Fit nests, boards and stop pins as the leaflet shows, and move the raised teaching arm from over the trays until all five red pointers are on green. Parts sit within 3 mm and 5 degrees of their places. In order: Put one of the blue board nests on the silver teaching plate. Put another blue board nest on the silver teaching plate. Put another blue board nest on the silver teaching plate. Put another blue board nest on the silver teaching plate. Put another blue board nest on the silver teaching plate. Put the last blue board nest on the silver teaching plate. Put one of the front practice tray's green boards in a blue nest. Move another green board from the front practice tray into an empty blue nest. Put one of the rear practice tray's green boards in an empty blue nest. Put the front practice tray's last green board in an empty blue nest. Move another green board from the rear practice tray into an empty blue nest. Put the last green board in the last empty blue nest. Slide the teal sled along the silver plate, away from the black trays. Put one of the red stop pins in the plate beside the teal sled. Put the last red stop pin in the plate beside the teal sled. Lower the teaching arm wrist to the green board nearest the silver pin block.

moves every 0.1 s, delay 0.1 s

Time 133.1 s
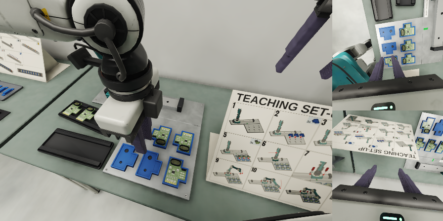C549 R576550316506598519404500529078e627517263 L488583289500600500529500596027e413505280 E493549

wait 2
B499500497
B499500492
B498500485
B497500479
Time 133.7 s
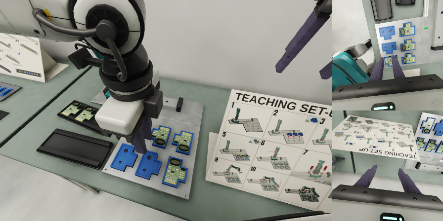C549 R576550316506598519404500529078e627517263 L488583289500600500529500596027e414506280 E493549

B497500473
B497500468
B496500462
R501500500 B495500457
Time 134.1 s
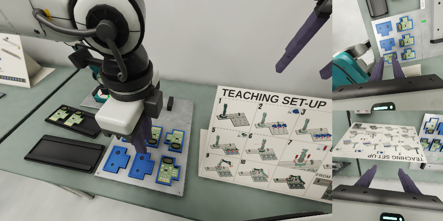C549 R576550316506598519404500529078e627517263 L488583289500600500529500596027e414506280 E493549

B494500452
L501500500 B494500447
B494501442
B493501438
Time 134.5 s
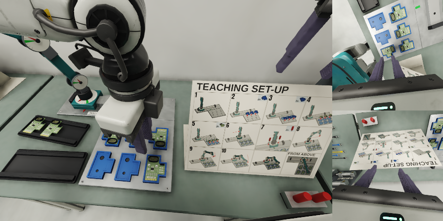C549 R576550316506598519404500529078e627517263 L488583289500600500529500596027e414506280 E493549

R500500499500501500500 B492501434
B492500430
B492500427
B492500424
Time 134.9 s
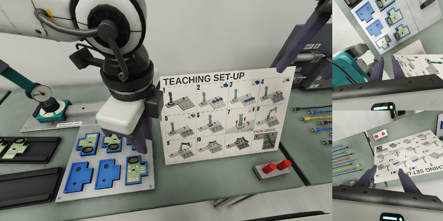C549 R576550315506598519405500530078e627517263 L488583289500600500529500596027e414506280 E493549

B491501422
B491501419
B491501418
B491501417
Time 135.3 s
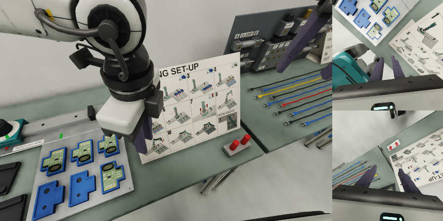C549 R576550315506598519404500530078e627517263 L488583289500600500529500596027e414506280 E493549

B491501416
B491501415
B490500416
B490500417
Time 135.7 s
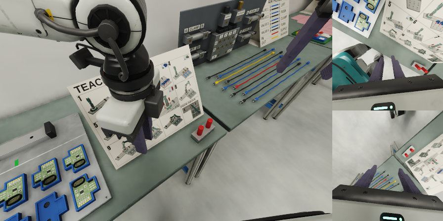C549 R576550315506598519404500530078e627517263 L488583289500600500529500596027e414506280 E493549

B491501417
B491501418
B491501421
B491501423
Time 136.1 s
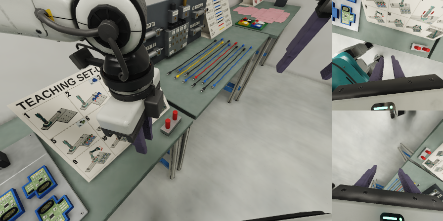C549 R576550315506598519404500530078e627517263 L488583289500600500529500596027e414506280 E493549

B492500425
B492500429
B493501432
B493501436
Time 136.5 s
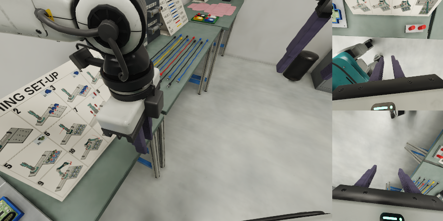C549 R576550315506598519404500530078e627517263 L488583289500600500529500596027e414506280 E493549

B493500440
B494500445
B495500449
B495500454
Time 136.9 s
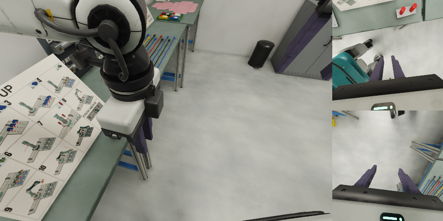C549 R576550315506598519404500530078e627517263 L488583289500600500529500596027e414506280 E493549

B495500460
B496500465
R499500500 B497500470
R499500501 L499500500 B497500476
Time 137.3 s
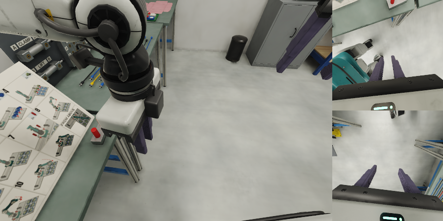C549 R576550316506598519404500530078e627517263 L488583289500600500529500596027e414506280 E493549

B498500483
R499500500500499500500 B499500489
R499500501 B499500495
B497500501
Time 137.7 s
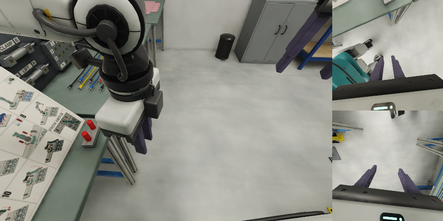C549 R576550316506598519404500529078e627517263 L488583289500600500529500596027e414506280 E493549

B490500508
B481500515
B472500522
B464499529
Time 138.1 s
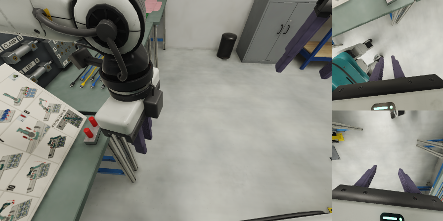C549 R576550316506598519404500529078e627517263 L488583289500600500529500596027e414505279 E493549

L499500499 B456499535
B450498540
R499499499 B444498544
B439497549
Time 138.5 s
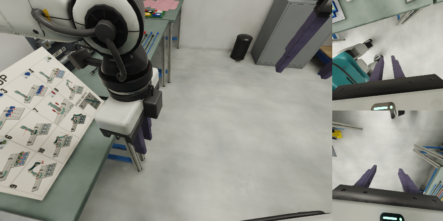C549 R576550316506598519404500529078e627517263 L487583289500600500529500596027e413506280 E493549

B436497552
B433497554
B431496555
B431496556
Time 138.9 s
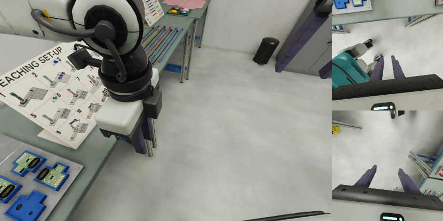C549 R576550316506598519404500529078e627517263 L487583289500600500529500596027e413506280 E493549

B432496555
B434497553
B437497550
B442498547
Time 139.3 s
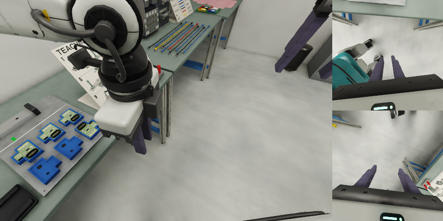C549 R576550316506598519404500529078e627517264 L488583289500600500529500596027e413506280 E493549

B447498543
B453498538
L500500501 B460498532
B468499526
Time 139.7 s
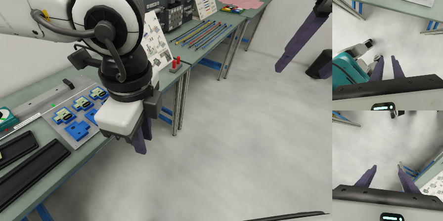C549 R576550316506598519404500529078e627517264 L488583289500600500529499596027e413506280 E493549

R501501501 B476500520
B485500513
L501500501
R501501501 B504500506
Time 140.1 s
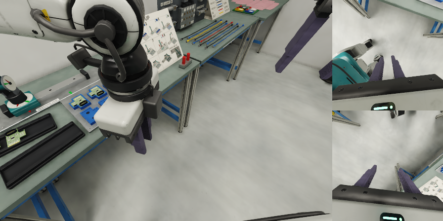C548 R576550316506598520404500529078e627517264 L487583289500600501529499596027e413506280 E493549

B514501517
R499500502 B524501532
L498501502 B534501544
R498501502 B542502554
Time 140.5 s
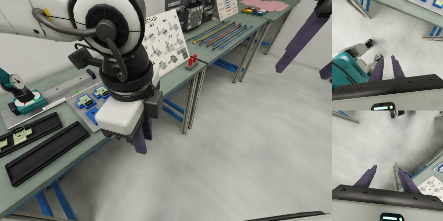C548 R576550316506598520404500529078e627517264 L488583289500600501529499596027e413506280 E493549

R499501502 L499501501 B549503563
B554503570
B556504573
B557504574
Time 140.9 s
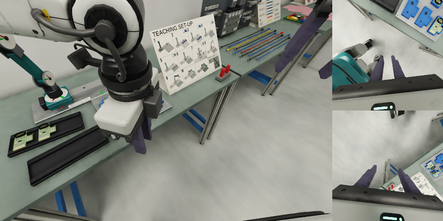C549 R576550316506598519404500529078e627517264 L487583289500600500528500596027e413506280 E493549

B556504573
B553504569
B548503562
B542502554
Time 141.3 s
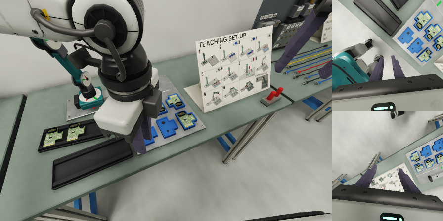C549 R576550316506598519404500529078e627517263 L487583289500600500529500596027e413506279 E493549

B533501543
B524501531
R501499498 B513500518
hold
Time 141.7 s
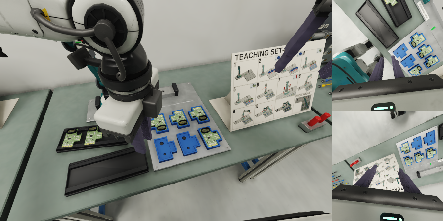C549 R576550316506598519404500529078e627517263 L487583289500600500529500596027e413506279 E493549

R502499497 L502499499
hold
L500500500
hold
